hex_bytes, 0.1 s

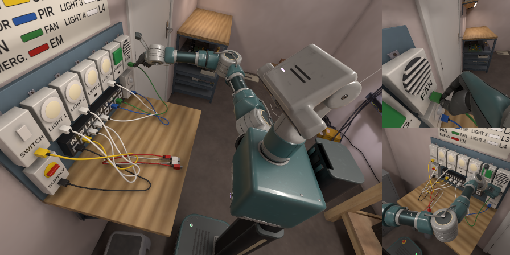R -221 487 912, -69 72 14, 20 0 98, 0, tips 14 38 124, 16 54 126, 6 43 68, -10 41 61, -21 40 55. Base. Camera 738, 11 71 70, 99 -15 0

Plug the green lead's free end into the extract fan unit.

8187EE808800800800FF0800800800800800800800800800800800800800800800800800800
